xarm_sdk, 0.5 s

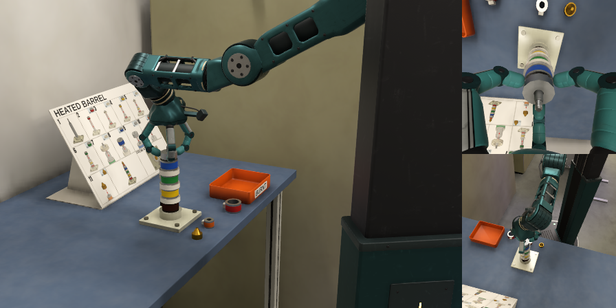R 393 424 173, 0 1 -100, -58 81 1, 43, tips 0 -30 136, 26 15 136, -25 15 136. Base. Camera -1011 436 652, 94 -11 -32, -12 -99 0
arm.set_servo_cartesian([392.8, 424.2, 172.6, 179.7, 0.1, -144.3])
arm.set_gripper_position(246)
arm.move_thumb(0.0, -29.9, 135.9)
arm.move_index(25.7, 14.9, 136.4)
arm.move_middle(-25.5, 14.7, 135.8)
base.move(0.0, 0.0, 0.0)

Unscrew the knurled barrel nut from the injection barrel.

arm.set_servo_cartesian([392.8, 423.3, 172.8, 180.0, -0.2, -144.2])
arm.set_gripper_position(198)
arm.move_thumb(0.0, -24.9, 136.9)
arm.move_index(21.8, 12.9, 136.4)
arm.move_middle(-22.1, 12.1, 136.5)
